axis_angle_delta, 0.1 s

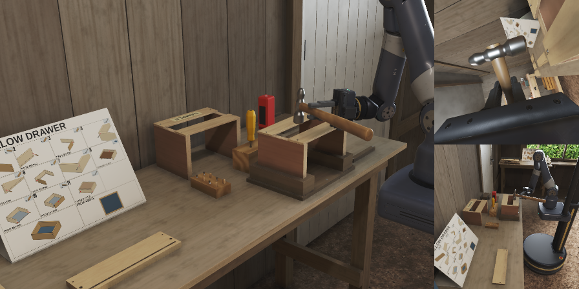R 378 146 262, 47 88 7, 2 8 -100, 23. Base. Camera -400 1343 714, 65 -67 -36, -73 -68 -3

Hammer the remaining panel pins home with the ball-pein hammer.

position: 0.9 0.1 -1.5; rotation: -0.90 0.43 -0.03 3.4; gripper: 0.0
base: 0.0 0.0 0.0
